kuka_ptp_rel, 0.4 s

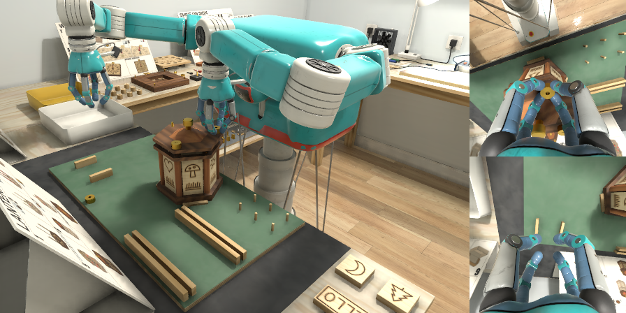R joints 88 54 -60 91 97 -103 3, 497 -215 206, -1 0 -100, 60 80 -1, 30, tips 0 -22 123, 21 0 123, 0 22 123, -21 0 123. L joints 91 36 -61 119 -80 98 -140, 322 62 173, 0 0 -100, -47 88 1, 16, tips 0 15 123, 15 0 123, 0 -15 123, -15 0 123. Torso joints 380. Base. Camera 836 662 524, -61 -63 -48, -73 68 2

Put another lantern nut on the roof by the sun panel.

R: GRIP(30.3)
L: PTP_REL {A1 -0.89, A2 -0.58, A3 1.04, A4 -0.14, A5 -0.46, A6 1.21, A7 -18.63}
L: GRIP(1.4)
